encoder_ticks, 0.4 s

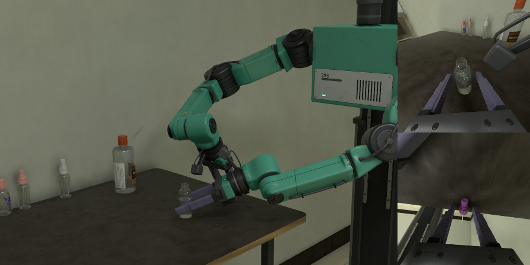R joints 53 53 -73 80 -98 101 21, 334 -247 17, -50 -3 -87, 7 -100 0, 42. L joints 31 -8 -50 47 -128 9 -35, 536 -226 31, 62 -68 -39, -73 -68 0, 60. Torso joints 671. Camera 1397 722 523, -68 -70 -23, -71 70 -2
2654,2657,1217,2953,931,3198,2285,42,2406,1957,1481,2579,596,2147,1654,60,671

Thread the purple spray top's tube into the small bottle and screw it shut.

2653,2657,1217,2952,932,3198,2284,28,2408,1956,1481,2577,596,2148,1655,52,671
